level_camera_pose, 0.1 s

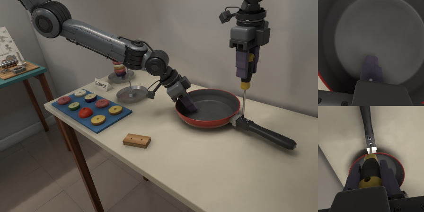R 207 272 602, 0 100 0, -77 0 -64, 33. L 68 454 735, 51 86 -5, -11 0 -99, 0. Base. Camera 475, -6 51 86, 99 12 0
R552568401500600500423500436033 L517613434551586495489500401000 B500500500

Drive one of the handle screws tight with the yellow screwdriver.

R552569400500600500423500436023 L516615434550586495489500401000
